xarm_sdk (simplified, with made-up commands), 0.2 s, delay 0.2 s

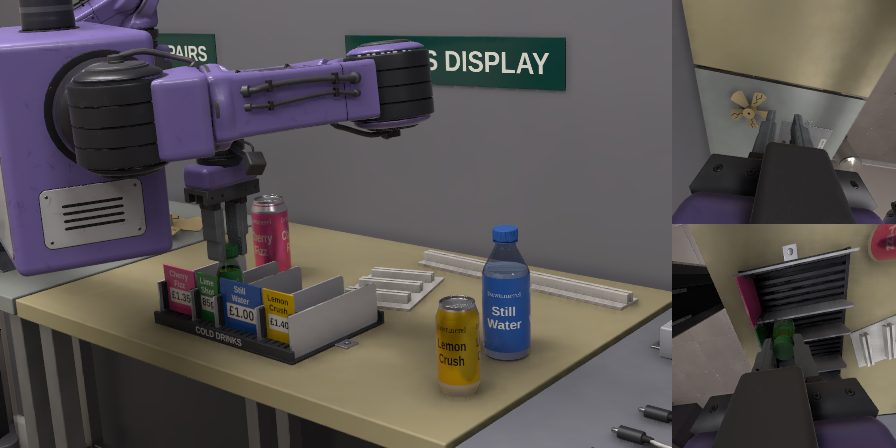R 265 73 112, 0 0 -100, 92 39 0, 28. L 275 491 243, 1 1 -100, -92 -39 -1, 24. Base. Camera -150 -1230 494, 39 88 -25, 91 -42 -6
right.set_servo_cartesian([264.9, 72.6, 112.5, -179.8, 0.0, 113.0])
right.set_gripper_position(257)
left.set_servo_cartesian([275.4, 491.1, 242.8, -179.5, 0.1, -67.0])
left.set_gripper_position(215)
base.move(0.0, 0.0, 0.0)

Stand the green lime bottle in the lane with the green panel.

right.set_servo_cartesian([264.9, 72.8, 111.4, -179.8, 0.0, 113.0])
right.set_gripper_position(474)
left.set_servo_cartesian([275.5, 491.1, 242.7, -179.6, 0.1, -67.1])
